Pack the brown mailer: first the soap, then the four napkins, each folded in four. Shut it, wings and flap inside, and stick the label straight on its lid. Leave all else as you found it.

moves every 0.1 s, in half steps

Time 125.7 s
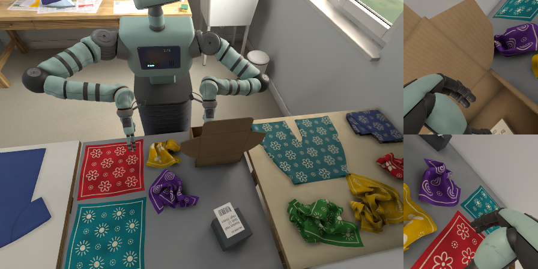C553 R431698386500600499516499401080t512489603i518589604m503590605e355634403 L512694400500600500484500599044t512489604i518432605m504432605e575665455

hold
hold
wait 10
B500495500
B499485500
B498472501
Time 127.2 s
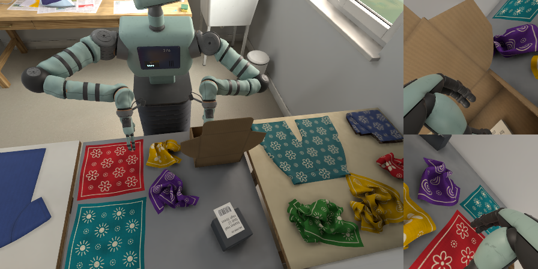C553 R430697386500600499516499401080t512489603i518589604m503590605e352634403 L512694400500600500484500599044t512489604i518432605m504432605e572665455

B498460501
B498449501
B497442501
B496439501
B497440501
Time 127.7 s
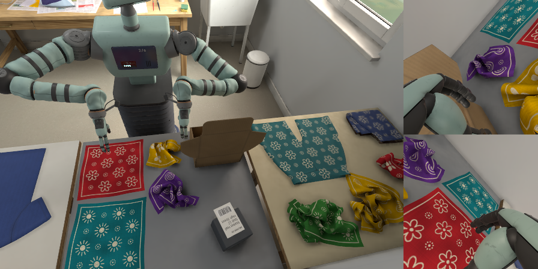C553 R400698383500600500517500401080t512489603i518589604m503590605e324634400 L482694397500600500484500599044t512489604i518432605m504432605e544665452

B497443501
B497450501
B498459501
B499470501
B499483501
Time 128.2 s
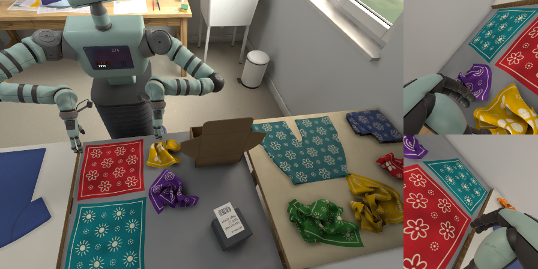C553 R375698380501600500517499401080t512489603i518589604m503590605e300634396 L456693394501600500483500599044t512489604i518432605m504432605e520665450

hold
hold
R506496504
hold
hold
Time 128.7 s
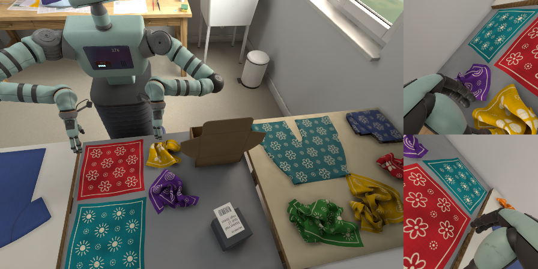C553 R376698380500600499517499401080t512489603i518589604m503590605e299634396 L457694394500600499483500599044t512489604i518432605m504432605e518665450

hold
hold
hold
hold
hold
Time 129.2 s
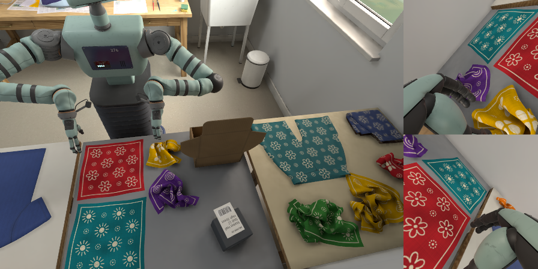C553 R375698380500600500517499401080t512489603i518589604m503590605e299634396 L456694394500600500483500599044t512489604i518432605m504432605e518665450

hold
hold
hold
hold
hold
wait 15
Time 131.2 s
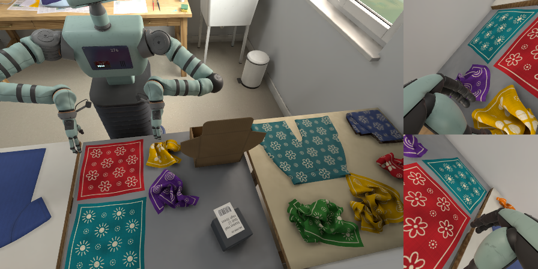C553 R375698380500600500517499401080t512489603i518589604m503590605e299634396 L456694394500600500483500599044t512489604i518432605m504432605e518665450

R498500507t500511502i500491501m500494500 L478504503
R498506511t500516502i500486501m500489500 L453512506
R495514517t500516501i500486501m500488500 L432522505
R494520519500498500500t500511500i500488500m500488500 L420532507500498500500
R494528519t500508500i500495500m500488500 L420538509
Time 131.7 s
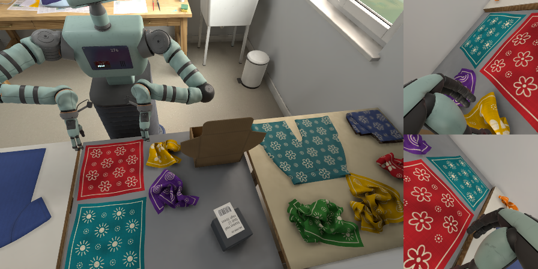C553 R374702383500600500518500402054t513507605i518572606m503576605e299637396 L441700395500600500482500598044t512489604i518432605m504432605e508672440

R496534518t500505500i500496500m500495500 L429540510
R498536518i500497500m500495500 L444544511
R500540517500498500500t500504500m500500499 L456548513501498502500
R499550515t501511498i499493499m500497499 L467556514
R499560515t500501500i500499500m500499500 L477564512500500500500
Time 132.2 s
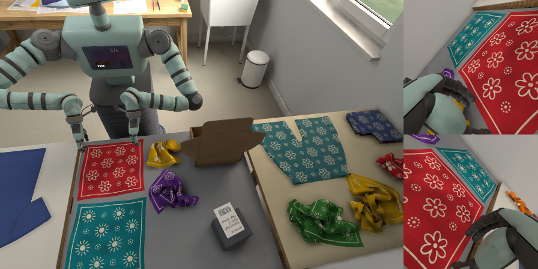C553 R373715387500600500519500402039t513516604i518566605m503569605e299646397 L428715398500600500481500598044t512489604i518432605m504432605e496684437

R498558513t500497500m500498501e508540504 L484558510
R499550509 L490548508
R499536504m500499500 L498534505
R501522502 L501522504
R501510502 L501510502
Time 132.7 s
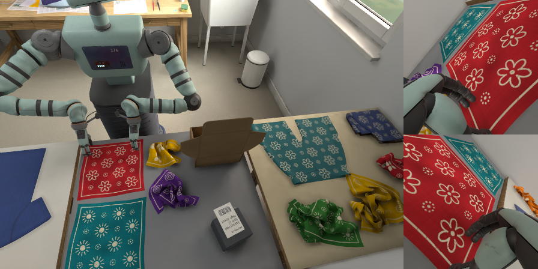C553 R373726388500600500519500402044t513511605i518568606m503568605e300655398 L426726399500600500481500598044t512489604i518432605m504432605e494688440

R501502502 L500502500
hold
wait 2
R501500502 L501500502
R501504502 L501504502
R499506503 L501504502
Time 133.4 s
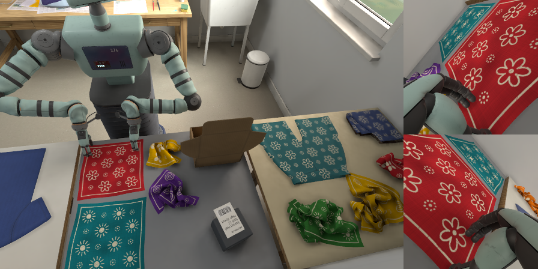C553 R373727388500600500519500402044t513511605i518568606m503568605e300656398 L426727399500600500481500598044t512489604i518432605m504432605e494688440

R499504503 L501504502
R501500502
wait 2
R501500502 L501500502
R501502502
Ri500501500 L501502502m500500501
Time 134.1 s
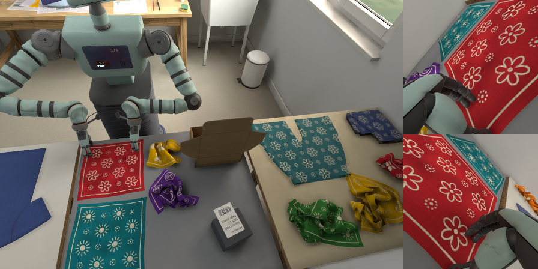C553 R373728389500600500519500402045t512510604i518568605m503568605e300657398 L426728399500600500481500598044t512489604i518432605m504432605e494688441

Lt501501501
Ri499501500m500501500
hold
Rt500503500i500498500m500498500 Lt500498500i500503500m500503500
Rt500505500i500495500m500495500 Lt500495500i500505500m500505500
hold
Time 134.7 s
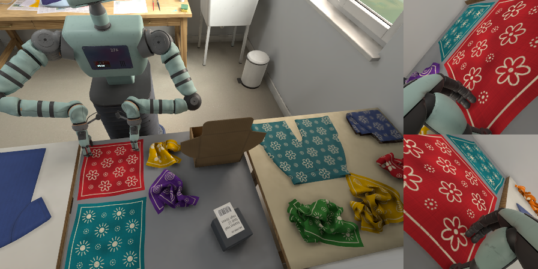C553 R373728389500600500519500402041t512512604i518566605m503565605e300657398 L426728399500600500481500598040t512488605i518435605m504435605e494688441

Ri500495500m500495500 Li500505500m500505500
Rt501505500i500495500m500495500 Lt500495500i500505500m500505500
Ri500494500m500495500 Li500505500m500505500
Ri500494500m500495500 Lt500495500i500505500m500505500
Rt500505500i500494500m500495500 Lt500495500i500505500m500505500
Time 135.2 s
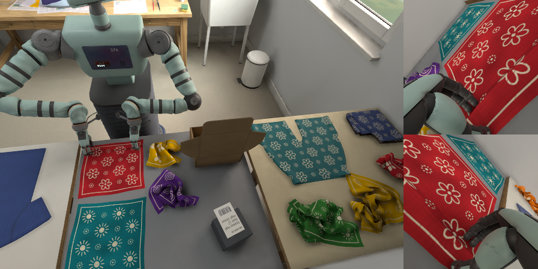C553 R373728389500600500519500402032t512515605i517560606m503559605e300656398 L426728399500600500481500598032t512485605i518441605m504441605e494688441

Rt500505500i500494500m500495500 Lt500494500i500505500m500505500
Rt500505500i500494500m500495500 Li500505500m500505500
Rt500505500i500494500m500495500 Lt501493499i500505500m500505500
Rt500506500i500494500m500495500 Lt501493499i500505500m500505500
Rt500506500i500493500m500495500 Lt501493500i500505500m500505500
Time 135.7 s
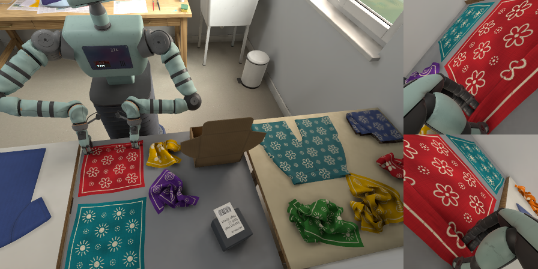C553 R373728389500600500519500402018t512520605i517551606m503551605e300656398 L426728399500600500481500598017t513479604i518448605m504449605e494688441

Rt500506500i500493500m500495500 Lt500495500i500505500m500505500
Rt500506499i500493499m500495500 Lt500496500i500505500m500505500
Rt500506500i500493499m500495500 Lt500494500i500505500m500505500
Rt500506500i500493499m500495500 Li500505500m500505500
Rm500495500 Lt500494500i500505500m500505500
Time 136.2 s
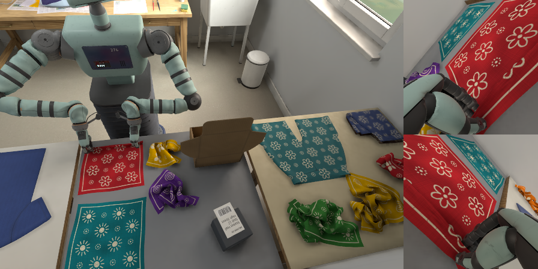C553 R373728389500600500519500402003t512527605i518542605m503544605e300656398 L426728399500600500481500598005t513473605i518455606m504456605e494688441

Rt500506500i500495499m500495500 Lt500494500i500505499m500505500
Rt500507500m500495500 Lt500493500i500506499m500505500
Rt501505498m500499499 Lt500493500m500504500
Rt501510497i499494498m500497498 Lt500495499i500501500m500501500
Rt501514495i499491496m501496497 L500504500t501490497i499505498m500503498
Lt501485495i499508497m500505498
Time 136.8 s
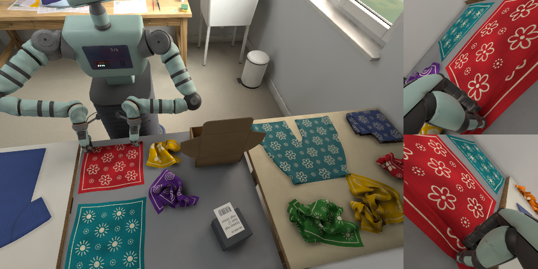C553 R373728389500600500519500402000t512528605i518539605m503541605e300656398 L426728399500600500481500598000t513471606i518458606m504460606e494688441

Lt501484495m500505498
Rm500496498 Li499509496
hold
hold
hold
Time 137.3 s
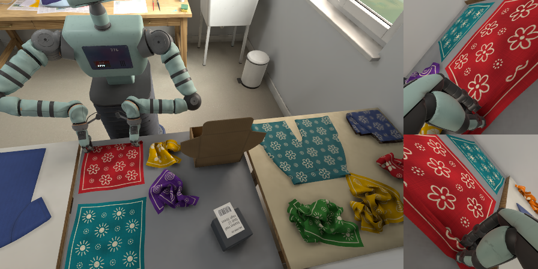C553 R373728389500600500519500402000t512529605i520539604m504541605e300656398 L426728399500600500481500598000t513471606i519458605m503461606e494688441

hold
Ri497494497
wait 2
R500502500i498493497
R499494498 L502496499
R499484496 L501486497e502492493
R502472493 L502472493e502488487
R502464493 L502464493m501505497
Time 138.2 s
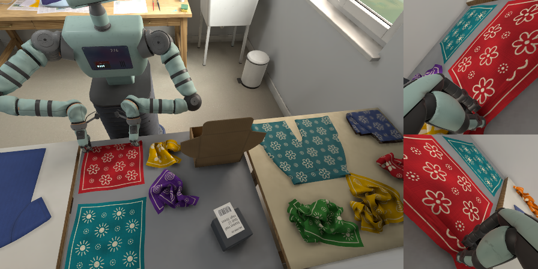C553 R373724387500600500519500402000t512529605i518539605m504541605e300654398 L426724397500600500481500598000t513470606i519458605m503460606e494687439

R503462490 L503464490
R504464486 L503464484
R503466480e504468492 L503466480
R504468475 L505468477
R505472473 L506470475
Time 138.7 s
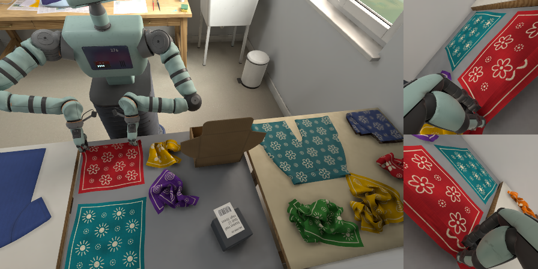C553 R374715382500600500519500402000t512529605i518539605m504541605e300647396 L427715392500600500481500598000t513470606i519458605m504460606e494683435

R505474473 L505474473
R505478473 L505478471
R507482470 L507482470
R506486468 L508484468
R507486466 L508486468
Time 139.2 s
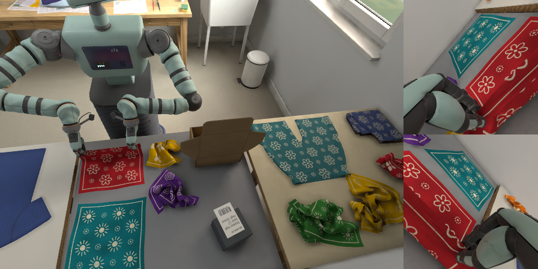C553 R376711373500600500519500402000t512529605i518539605m504541605e301642395 L429711383500600500481500598000t513470606i519458605m504460606e494679432

R505490473 L505490473
R503494480 L503494480
L501496491
R500496500
hold
hold
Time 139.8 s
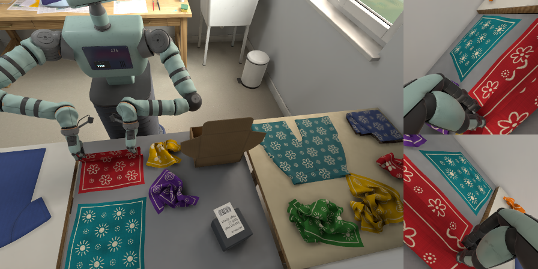C553 R377710369500600500519500402000t512529605i518539605m504541605e301641395 L430710379500600500481500598000t513470606i519458605m504460606e494677430

R503500490507500502500 L504498492507500502500
R505502477517500505500 L505500479516500503500
R507504466525500506500 L507506466525500504500
R507510459534500505500 L508510457532500506500
R506512458535500505500 L509514459536500506500
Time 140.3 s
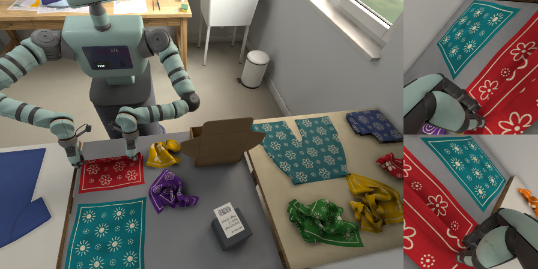C553 R378712361496597522518522404000t512529605i518540605m504541605e306639392 L431712371496598521482478596000t513470606i519458605m504460606e492674426

R508514461534500505500 L508514463536500506500
R507518466532500506500 L507518466532500506500
R507524470527500505500 L506524468527500505500
R505530473525500504500 L507530472525500506500
R504534475525500504500 L507532476523500505500
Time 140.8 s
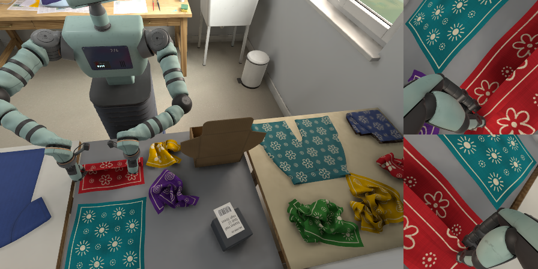C553 R380719353491587549516550415000t512529605i518540605m504541605e318643388 L433719363491587549484450585000t513470606i519458605m504460606e483671419

R502530482520500503500 L503530484518500504500
R503520490514500504500 L503522490513500502500
R501510497 L501510497507500502500
Rt502513496 L501500502
hold
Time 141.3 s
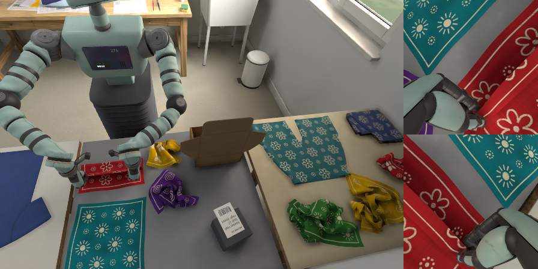C553 R380724351489582556515557420000t512529605i518540605m504541605e325648387 L433724361489582557485442580000t513470606i519458605m504460606e477671417

hold
Li498508497
Rt501507498i499500500m500502500 Lt501492497i499502499m500498499
Rt501495499i500513501m500513500 Lt500505499i499489501m499485501
Rt501487499i500520501m500517500 Lt500514499i500481500m500476501
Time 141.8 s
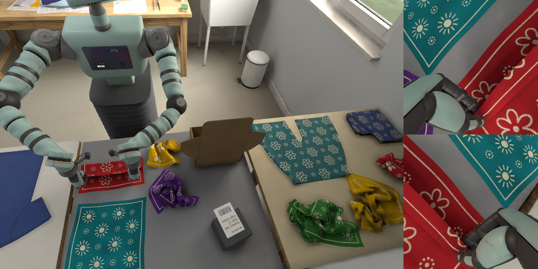C553 R380724350489582556515557419004t512529604i518545606m504547605e325648387 L433724361489582556485442580004t513470605i518454606m503453606e477671417

Rt501484500i500522500m500520500 Lt500516499i499479499m500482499
Rt500489500i500515499m500513500 Lt500512500i500486499m500488498
hold
Ri500502500 Lm500498500
hold
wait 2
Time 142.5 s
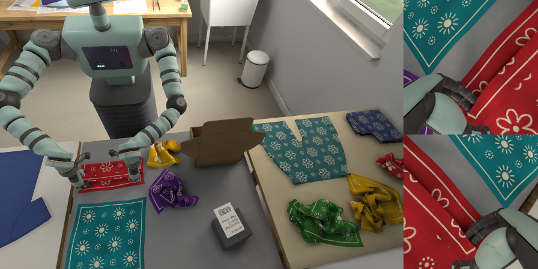C553 R380724351489582556515557419035t513515604i518563605m504563605e325648387 L433724361489582556485442580036t513485605i518436605m503437605e477671417

hold
R500496500493500498500 L500496500491500499500
R501494496484500497500 L501494496482500496500
R502494493473500497500 L502492493473500495500
R502494493464500494500e476488504 L504492492466500495500
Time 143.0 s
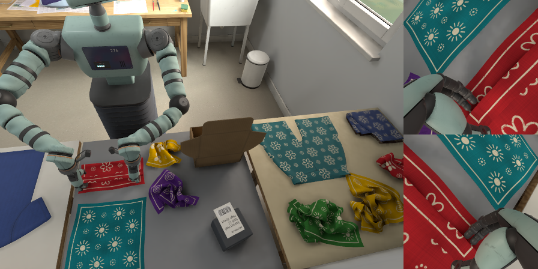C553 R381724348491590543516544412035t513515604i518563605m504563605e322647388 L433723359492590543483456588036t513485605i518436605m503437605e480672419

R501494496463500492500 L502494495464500494500
R501494496464500494500 L501494496463500492500
R500496500462500494500 L500496500462500494500
R501498502461500492500 L501496502462500494500
R499498504461500492500 L499498504464500494500
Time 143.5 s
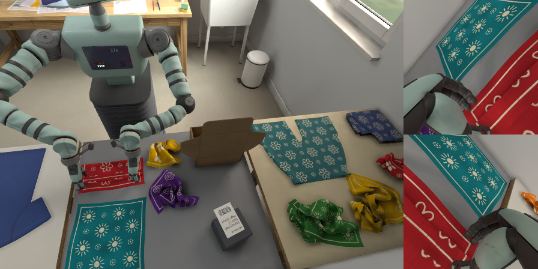C553 R381724347498600509518509402035t513515604i518563605m504563605e314646390 L434723357498600509481491598036t513485605i518436605m503437605e486677425

R499498504462500494500 L500498506463500492500
R499498504464500494500 L498500507461500492500
R499500504464500494500 L499500504462500494500
R499500504468500494500 L499500504471500495500e509512514
R499500504477500495500 L499500504480500497500
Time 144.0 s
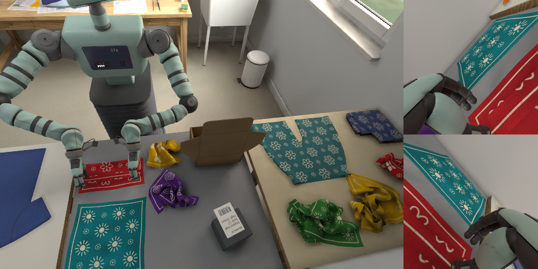C553 R381724346504597478518477404035t513515604i518563605m504563605e308655394 L434723357504597478482523596036t513485605i518436605m503437605e490682431

R501498502489500498500 L501498502489500498500
R501498502 L501498502
hold
hold
R500500500 L500502500
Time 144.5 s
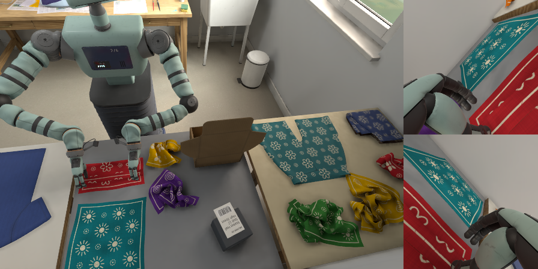C553 R381724346505597475518474405035t513515604i518563605m504563605e308657395 L434724356505597475482526595036t513485605i518436605m503437605e490683432

R501504496 L501506497
R502506493 L502506493
R503504490 L502502489
R502500487 L504500488
R504498486 L504498486
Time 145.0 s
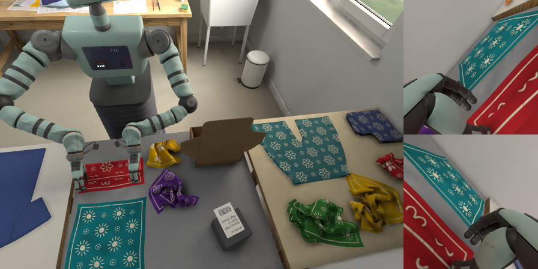C553 R381726344505597475518474405035t513515604i518563605m504563605e309658394 L434725354505597475482525595036t513485605i518436605m503437605e489683431

R503496484e513492493 L503496484
R503496484e512492492 L502496482
R502496482e513496493 L504496482
R504498482 L504498482
R503496484 L503496484
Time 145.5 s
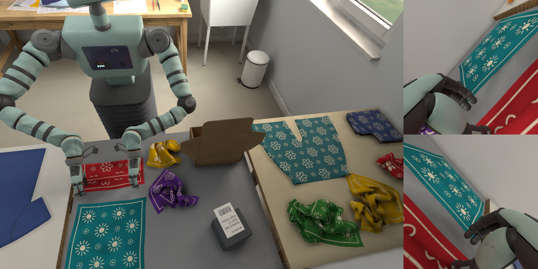C553 R383726338505597475518474405035t513515604i518563605m504563605e312656393 L435726348505597475482525595036t513485605i518436605m503437605e487681429

R502498489 L500498489
L501496496
R500496500
L501496502
hold
R501494502 L501494502
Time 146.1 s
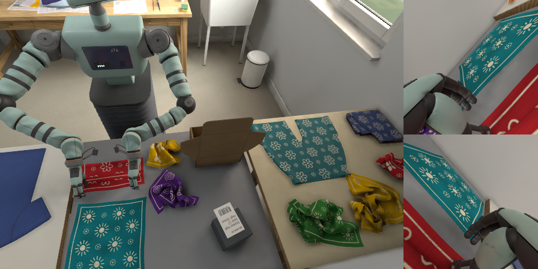C553 R383726337505597475518474405035t513515604i518563605m504563605e313657393 L435725347505597475482526595036t513485605i518436605m503437605e487680428

R499484503 L499486504
R499476504 L500476506
R498478513 L497478516
R498486524 L496486525
R495492535 L495492535e510504509
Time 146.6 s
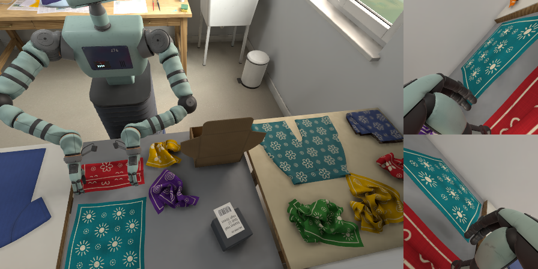C553 R382722340505597475518474405035t513515604i518563605m504563605e311655393 L435722350505597475482526595036t513485605i518436605m503437605e488681429

R495496540 L495498540
R496506531 L496506531
R498516520e501508502 L498514518
R500516511 L499516509
R499512504 L499514504
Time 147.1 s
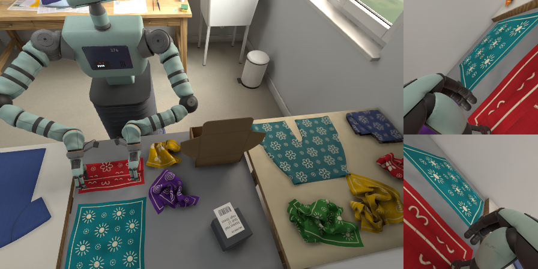C553 R381725346505597475518474405035t513515604i518563605m504563605e309657394 L434725356505597475482526595036t513485605i518436605m503437605e490683432

R499508503 L499508503
L501502502
R501500502
L501498502
hold
hold
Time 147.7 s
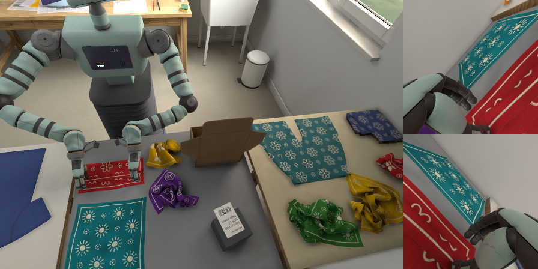C553 R381726346505597475518474405035t512516604i518563605m504563605e309658394 L434726356505597475482526595035t513485605i518436605m503437605e489684432

R501498496t500499501 L501498496
R500498489 L501498491
R502498487 L502498489
R502500487t501500500 L502498487
R502500487 L502498487
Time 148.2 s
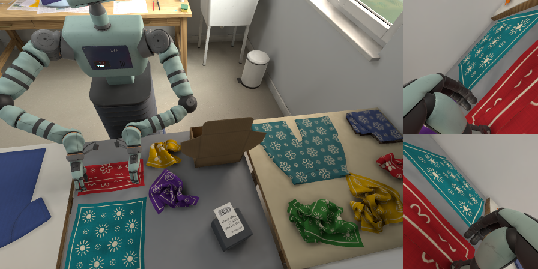C553 R382726343505597475518474405035t512515605i518563605m504563605e310657394 L434726354505597475482525595035t513485605i518436605m503437605e488683431

R502500489 L500500487
hold
L502498499
hold
hold
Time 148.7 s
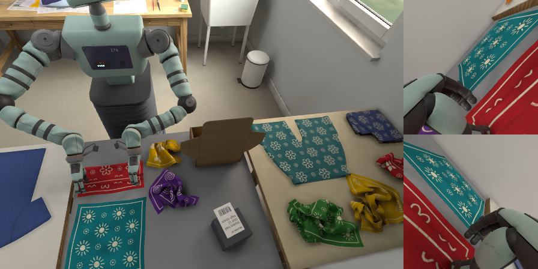C553 R382726341505597475518475405035t513515605i518563605m504563605e311657394 L434726352505597475482525595035t513485605i518436605m503437605e488682430

R500492500514500504500t500503500i500497500m500497500 L500492500513500502500t500496500i500502501m500503500
R500484500527500505500t500505500i500495500m500495500 L501484502527500505500t500494500i500508500m500505500e497476478
R500482506532500506500i500495500m500495500 L499484509534500505500i500510500m500505500e498472475
R500484517532500506500t500505500i500495500m500495500e512458485 L498486518532500506500t500495500i500506500m500505500
R497488529520500503500t500504500i500494500m500495500e504472492 L497488527518500504500t500495500i500504500m500505500
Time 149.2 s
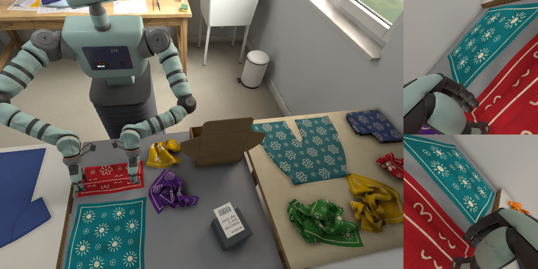C553 R381724343501600494518494402026t513520605i518559605m504559605e313649391 L434724353501600494481506598024t513479605i518444605m503442605e488678426

R495492535t500504500m500496500 L495492534t500497499i500502499m500502499
R494498532t500503499i500497499m500499499 L496498531t501487496i499509497m500505498
R495502523t501512497i499492498m500496499 L498504524t500499500i500501500m500501500
R498510513t500501500i500499500m500499500 L498510513t500492498i500505499m500503499
R501514508t500507499i500495499m500497500 L499514509t501488496i500508498m500505499
